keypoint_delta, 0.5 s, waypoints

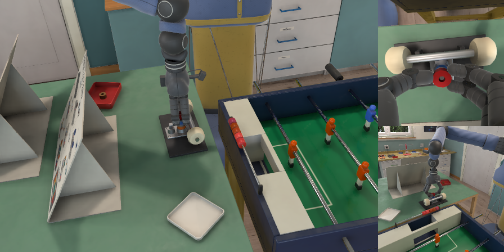R -73 749 953, 0 100 0, 6 0 -100, 20, tips 0 -23 158, 15 19 160, -15 21 160. Base. Camera 1576, -4 64 77, 100 6 0

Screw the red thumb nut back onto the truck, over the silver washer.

R500500501504499483497499513t500509496i500493497m500493497 B500500500
